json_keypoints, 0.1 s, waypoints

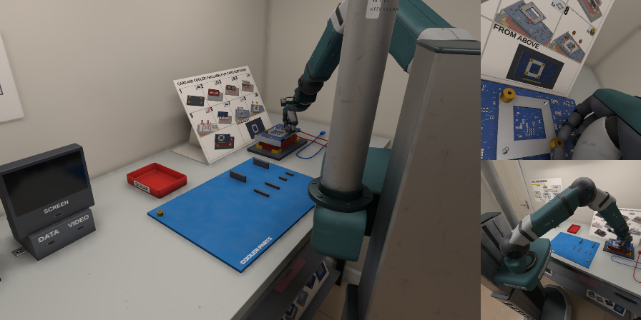R 654 343 66, 0 0 -100, 88 48 0, 2, tips 17 34 106, 19 58 108, 6 44 69. Base. Camera -473 200 478, 87 25 -43, 29 -96 2
{"arm": {"points": [654.0, 342.6, 185.6, 644.3, 337.5, 65.6, 663.4, 347.9, 65.6], "thumb": [16.7, 34.4, 106.5], "index": [18.7, 57.8, 108.4], "middle": [6.4, 44.5, 69.5]}, "base": [0.0, 0.0, 0.000]}

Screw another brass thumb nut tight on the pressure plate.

{"arm": {"points": [653.3, 343.7, 185.7, 642.0, 336.9, 65.7, 665.1, 349.7, 65.7], "thumb": [19.0, 31.5, 106.3], "index": [17.7, 62.1, 108.4], "middle": [6.3, 44.5, 68.8]}}
